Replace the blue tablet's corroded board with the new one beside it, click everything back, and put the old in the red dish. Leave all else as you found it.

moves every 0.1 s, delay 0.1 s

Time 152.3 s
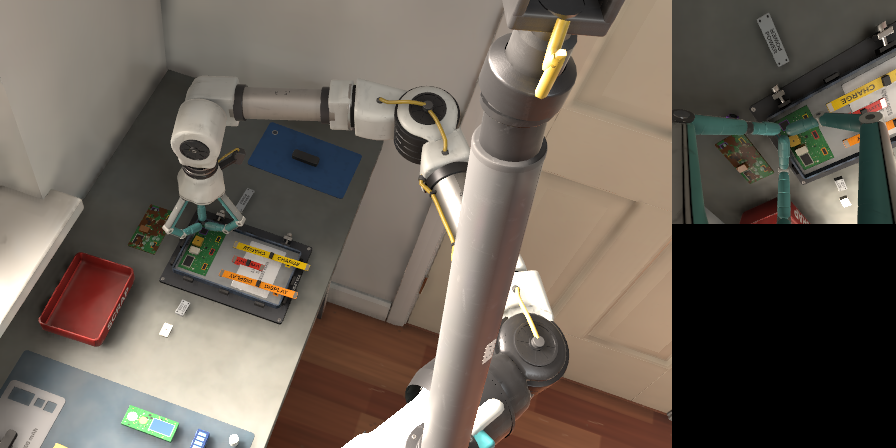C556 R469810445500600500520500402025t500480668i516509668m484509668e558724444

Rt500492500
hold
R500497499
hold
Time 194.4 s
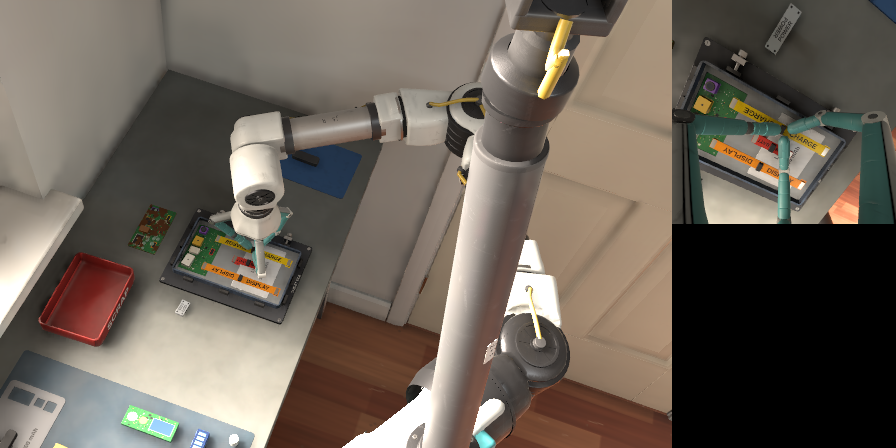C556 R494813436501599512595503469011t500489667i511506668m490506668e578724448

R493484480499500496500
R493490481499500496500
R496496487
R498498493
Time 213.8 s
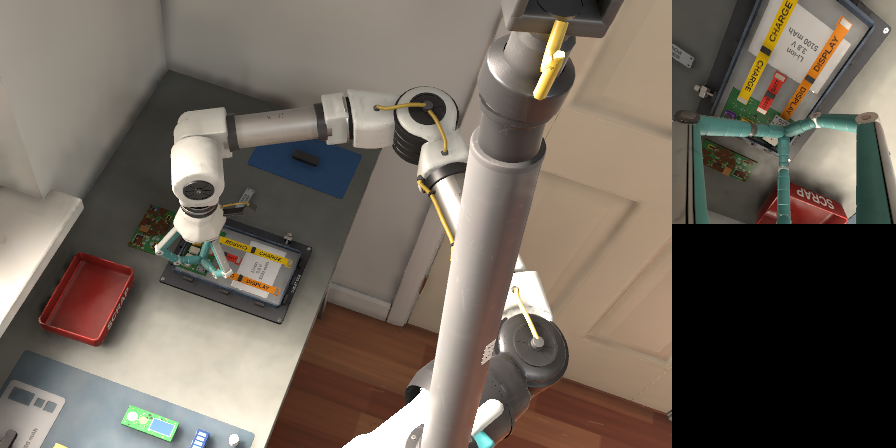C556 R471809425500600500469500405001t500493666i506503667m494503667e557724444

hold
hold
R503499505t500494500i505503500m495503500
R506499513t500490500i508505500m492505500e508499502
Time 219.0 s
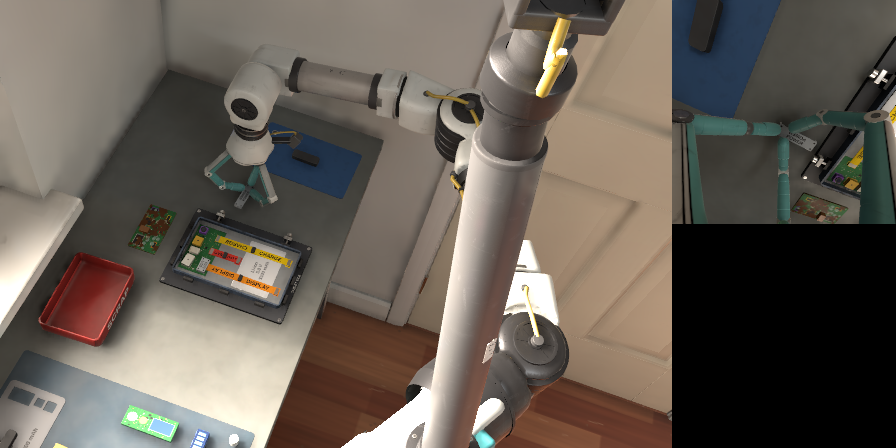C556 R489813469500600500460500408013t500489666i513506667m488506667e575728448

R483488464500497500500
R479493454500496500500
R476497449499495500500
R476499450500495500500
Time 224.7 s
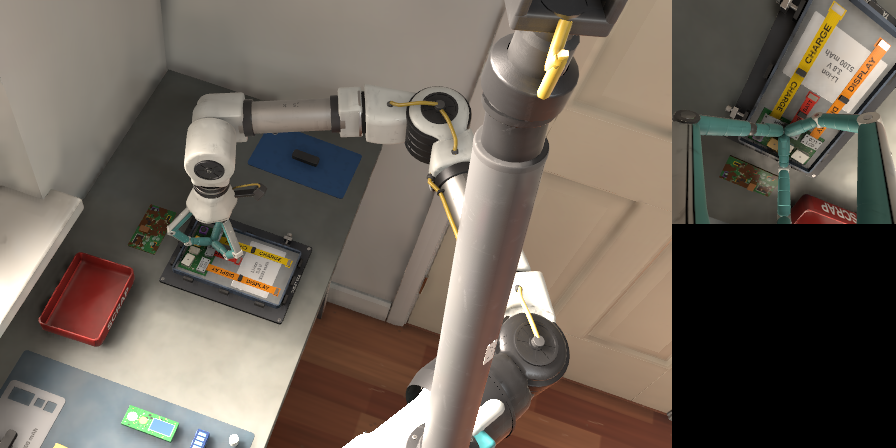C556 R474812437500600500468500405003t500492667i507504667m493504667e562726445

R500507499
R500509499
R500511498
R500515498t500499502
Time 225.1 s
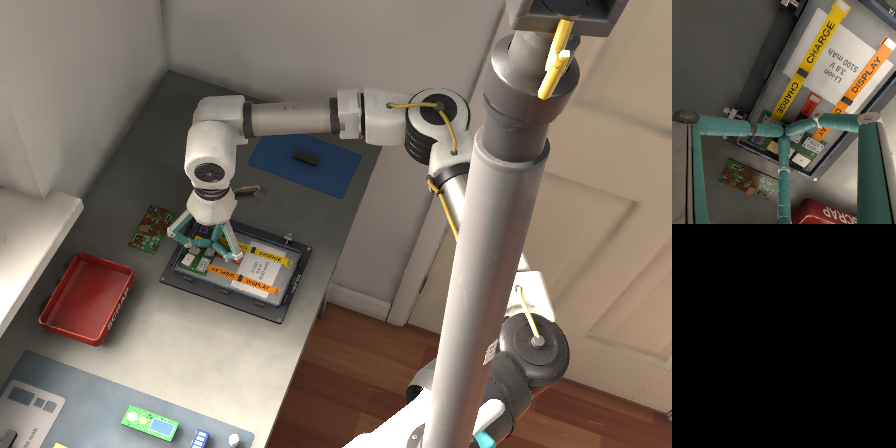C556 R474814437500600501468500405003t500493666i507504667m493504667e562727445

R500515498t500498502
R500513498t500502500i496497499m504497499
R500506498t500506498i491494496m509495496
R500498498t500511495i486491492m515491492
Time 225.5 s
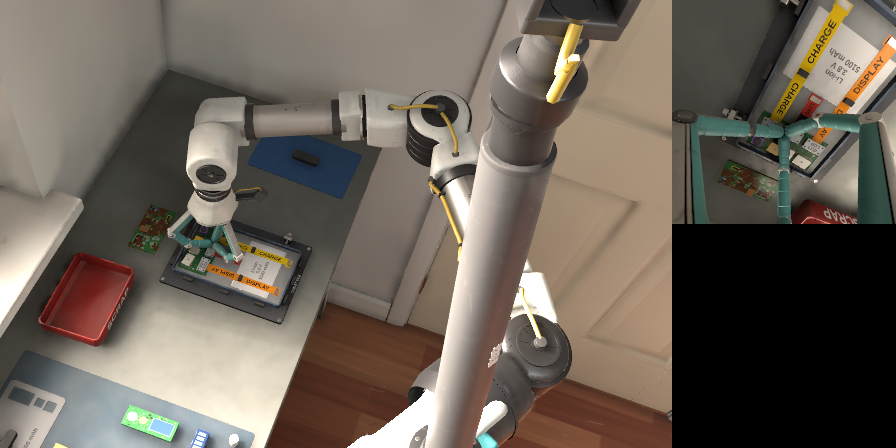C556 R474815437499600501468500405001t500493664i506504665m494503665e562728445

R500491498t500512494i484491491m516491491
R500485498t500509495i487493493m513493493
R500480498t500496504i503502503m497502503
R501481498
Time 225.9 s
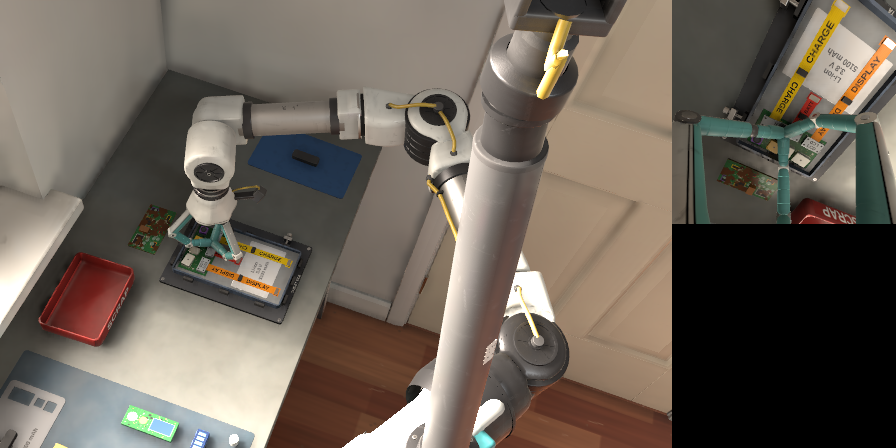C556 R474813437500600500468500405000t500495664i504502665m495502665e562727445

R500487499t500497503
R500493499
hold
hold
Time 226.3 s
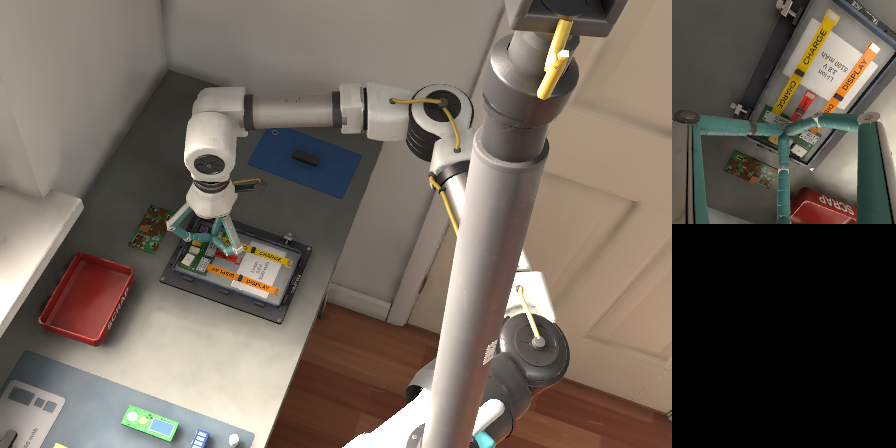C556 R474808437500600500468500405003t500492668i507504667m493504668e563724445

hold
R504499503t500494500i505503500m495503500
R509499510t500489500i510506500m490506500
R518499522t500484500i514508500m487508500
R526499533t500484500i514508500m486508500
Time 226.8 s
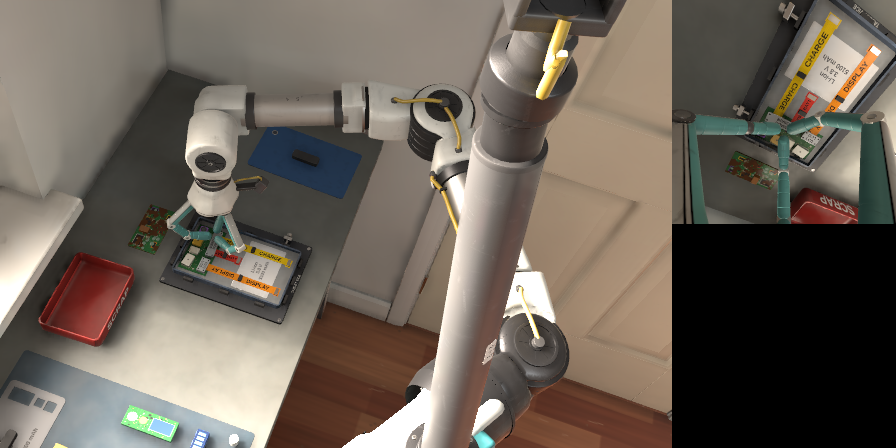C556 R476808439500600500468500405019t500484668i514508667m486508668e566724446

R533499542t500490500
R536499546m495503500
R538499548e535500503
R538499548e532500502
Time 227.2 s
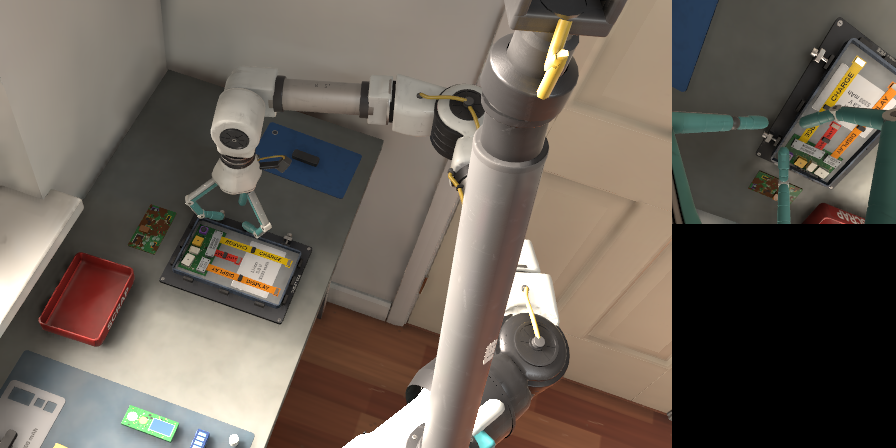C556 R487808454500600500468500405045t500471668i525515667m475514668e578725448

R538498548
R538498548
R537498549
R537499548
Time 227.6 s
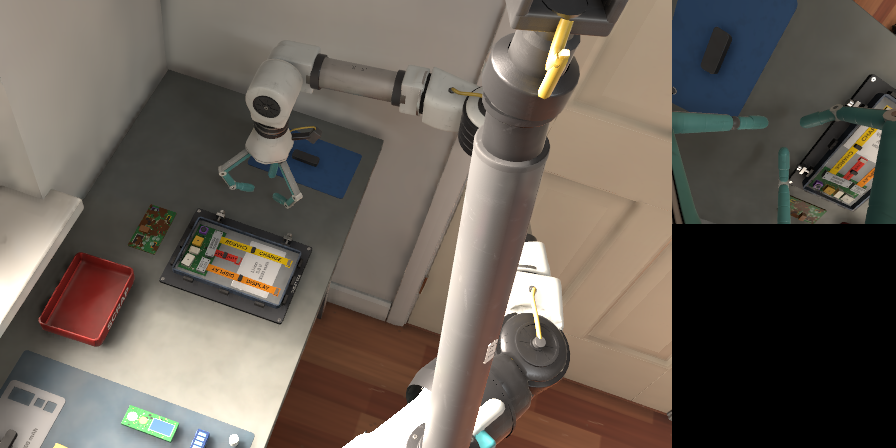C556 R499808469500600500468500405045t500471668i526515667m475514668e586725448

R536500546
R533502542
R526505532
R518506522
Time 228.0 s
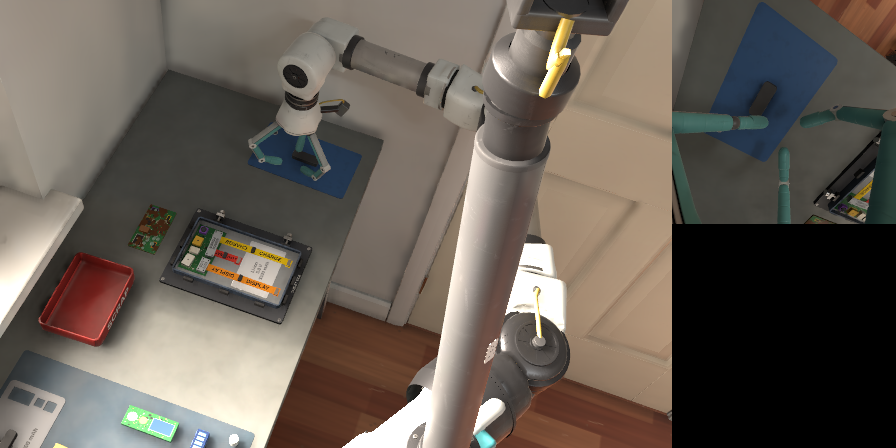C556 R512808486500600500468500405045t500471668i526515667m475514668e593727448

R509504511
R504501504
hold
hold
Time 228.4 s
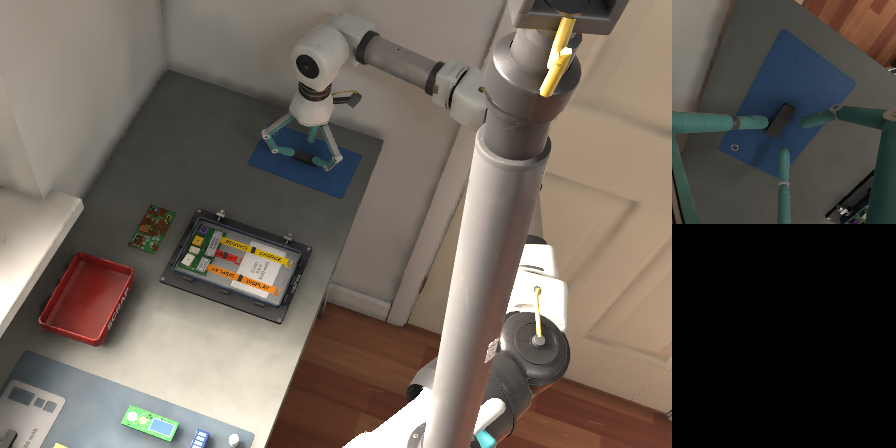C556 R516811492500600500468500405045t500471668i526515667m475514668e594729448

hold
R499503499500502500500
R499507499500504500500
R500512499500504500500
R500513499
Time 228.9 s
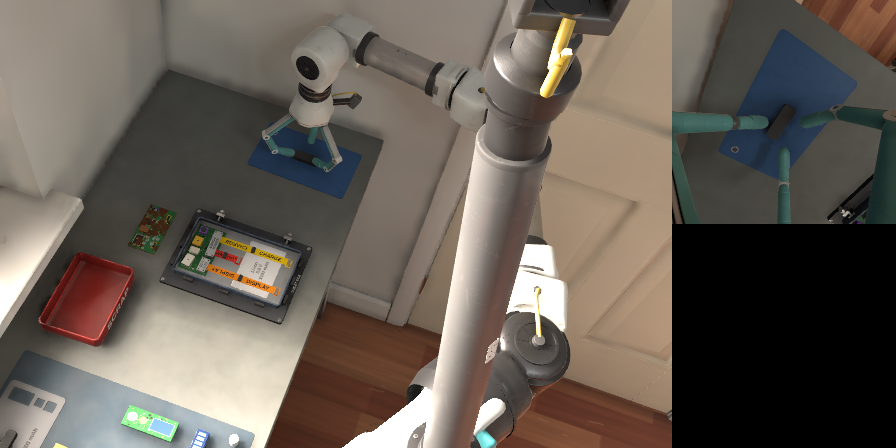C556 R516812492500600500466500406045t500471668i526515667m475514668e594730448

R500511499
R500508499
R500505499
hold
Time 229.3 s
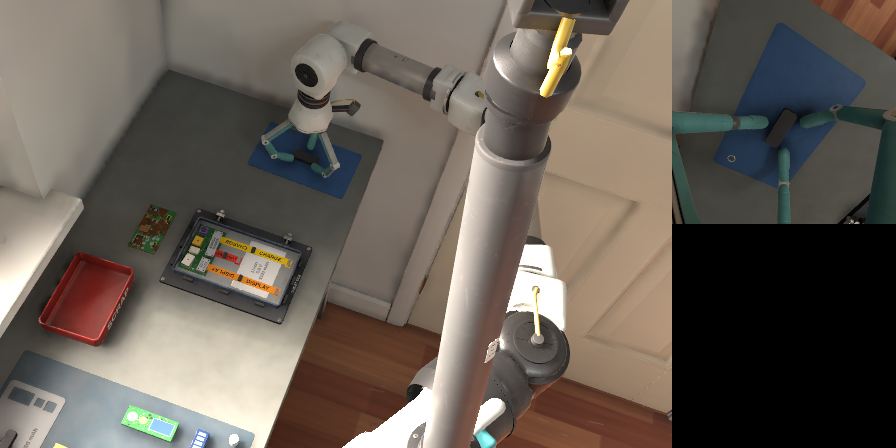C556 R516816492500600500465500406045t500471668i526515667m475514668e594731448

R500501499
hold
R500499498
hold
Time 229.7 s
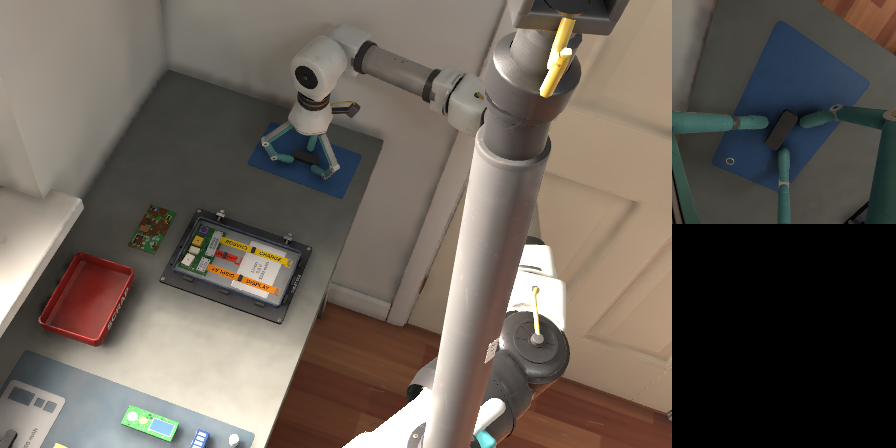C556 R516817492500600500465500406045t500471668i526515667m475514668e594732448

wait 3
Rt500505500i496498500m505498500
hold
Rt500505500i496498500m505497500
Rt500505500i496498500m504497500
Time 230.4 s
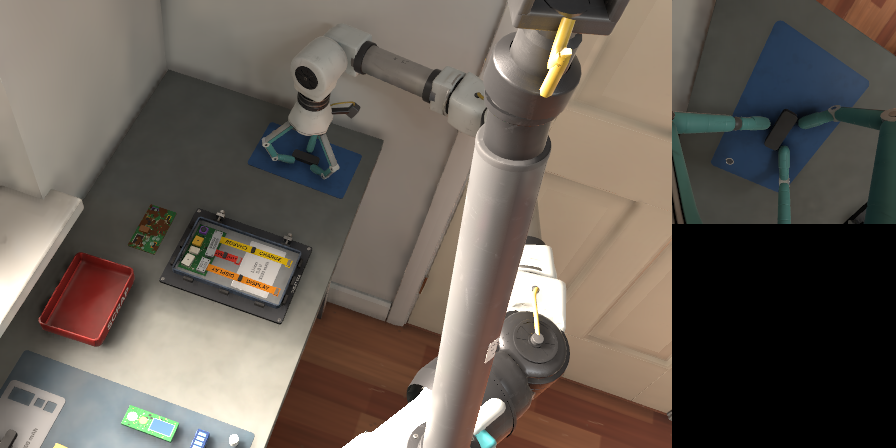C556 R516817492500600500465500406038t500475668i523513667m478513668e594732448

Rt500505500i496498500m504497500
Rt500505500i496497500m504497500
Rt500501500i496497500m501500500
Ri496497500
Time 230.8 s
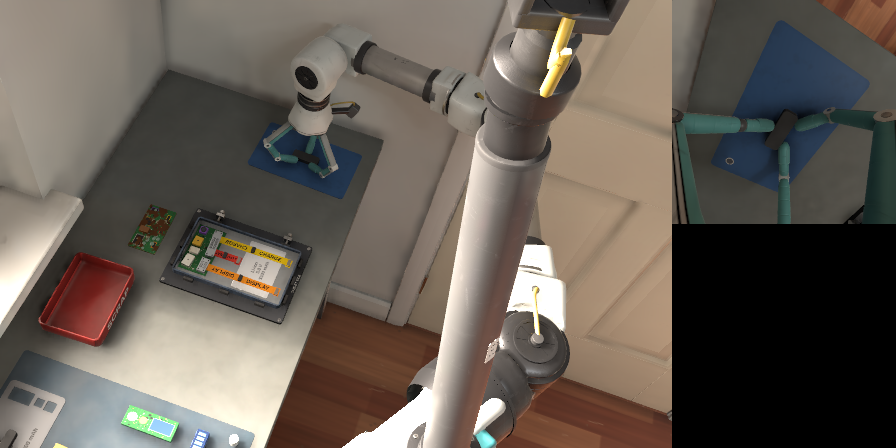C556 R516817492500600500465500406028t500480668i518511667m483510668e594731448

Ri496497500
Ri496497500
Rt500502499i499499499m501499499
Rt500506497i496497497m505496497
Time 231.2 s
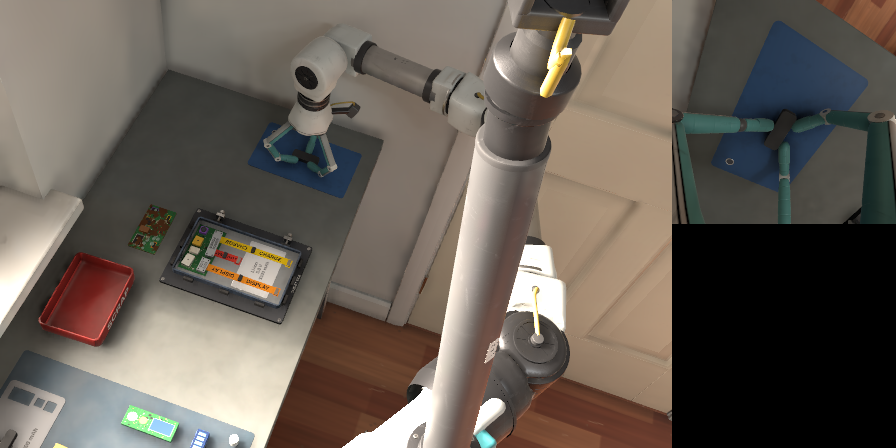C556 R516817492500600500465500406026t500479668i515509668m483511668e594731448

Rt500510495i492495494m510494495
Rt500511494i489493493m511493494
Ri491492494m508494495
R500497499t500511495i493491496m505493497
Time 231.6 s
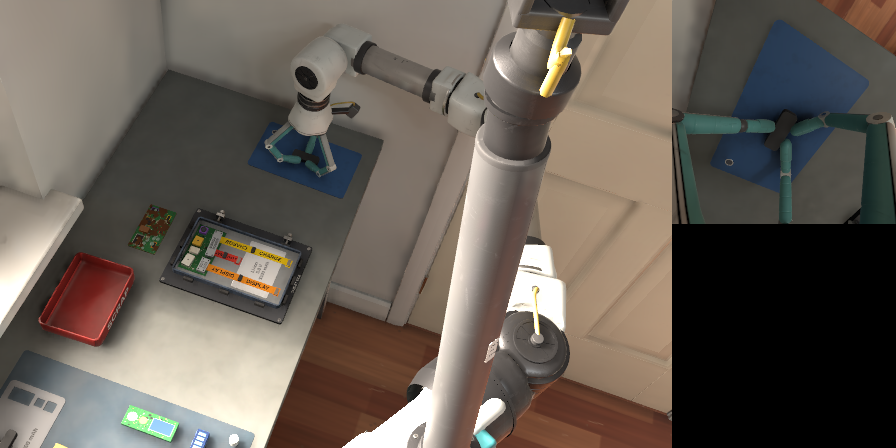C556 R516817492500600500465500406019t500481667i510510665m489510665e594732448

R500496499i496491497
R500495499
R500493498
R500491498i494493495m506493496
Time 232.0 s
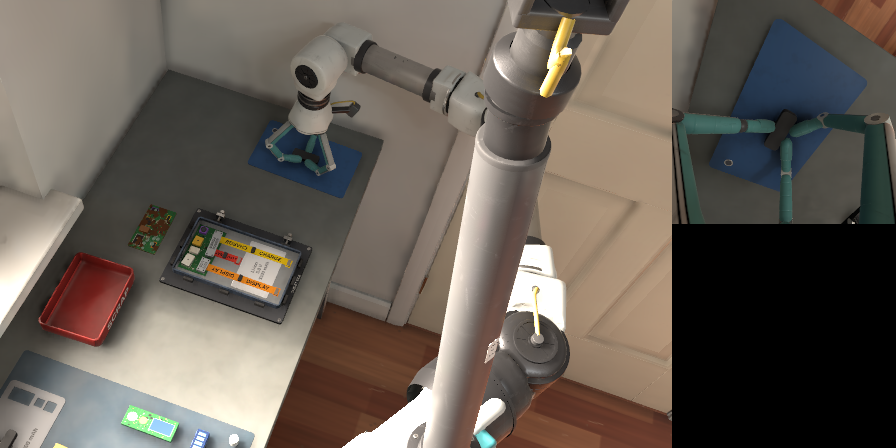C556 R516816492500600500465500406018t500481667i509509666m490509666e594731448

R500489499
R500489499
R500491499
hold
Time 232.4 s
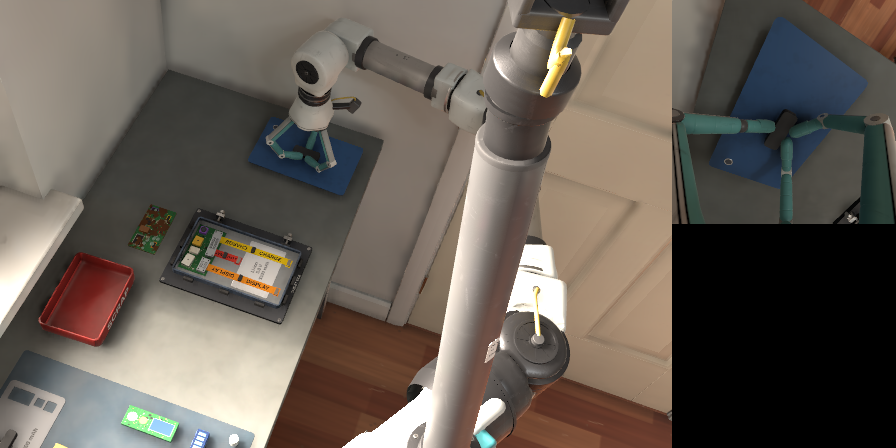C556 R516814492500600500465500406017t500481667i509510665m491509665e594730448

hold
hold
R497494493
R493489485
R487482472e498491500
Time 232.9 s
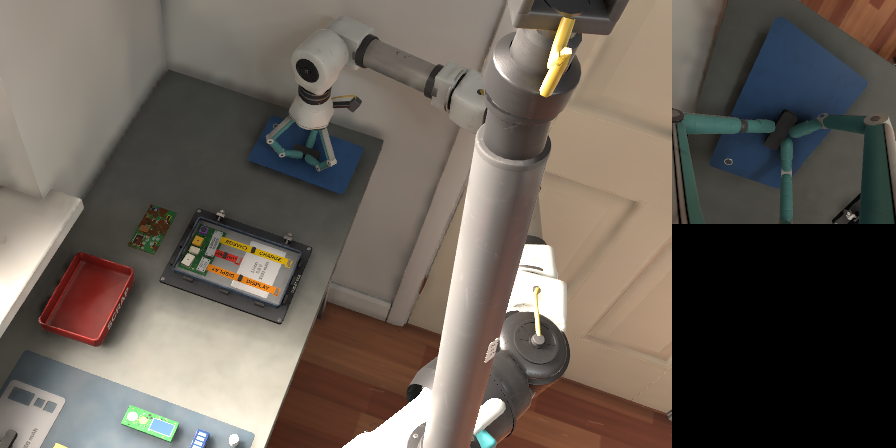C556 R516813492500600500465500406017t500481667i509510665m491509665e594730448

R481478460499499501500e497489500
R477481450498499501500i496492496m504493496
R475488445497499501500
R473494443497499501500
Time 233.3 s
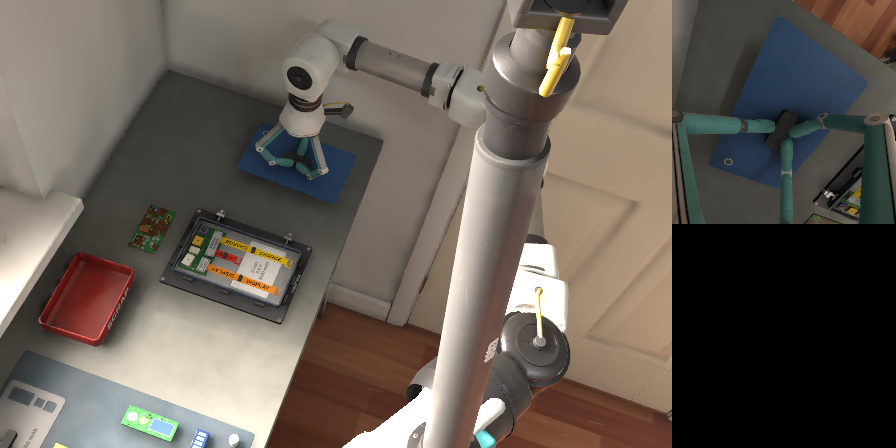C556 R510807480499600499465499406017t500481667i509510665m491509665e594726448

R473497443498498501500
R473498442498499501500
R473499442498499502500
R473499442497499502500e482500501
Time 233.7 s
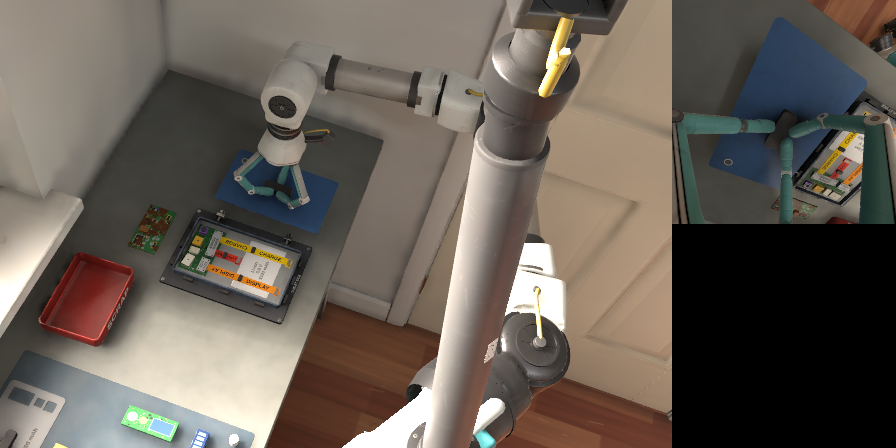C556 R500806458498600497467496406017t500481667i509509665m491509665e589725448

R473499443e479498500
R474498444498498501500e478499500
R475499446498499501500e476500499
R480504455498499501500e479502499
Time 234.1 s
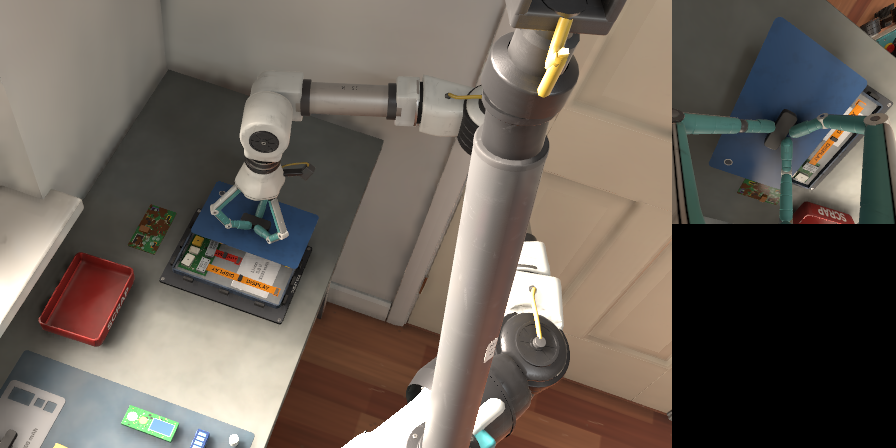C556 R491806438496600495468494405017t500481667i509509665m491509665e581724448

R485509467e486506500
R492512480499499501500e491507500
R496511491e498509501
Re501507501
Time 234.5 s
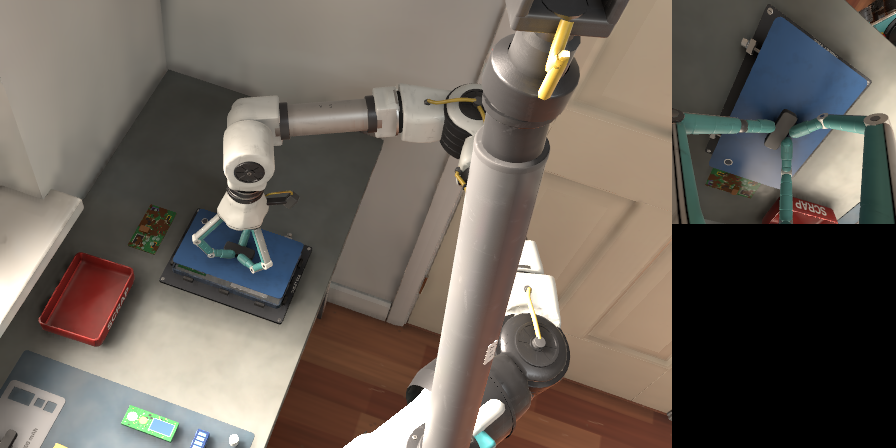C556 R486809428496600493469492405017t500481667i509509665m491509665e576725448

R500502498
R500500499
hold
Ri496491497m504492496
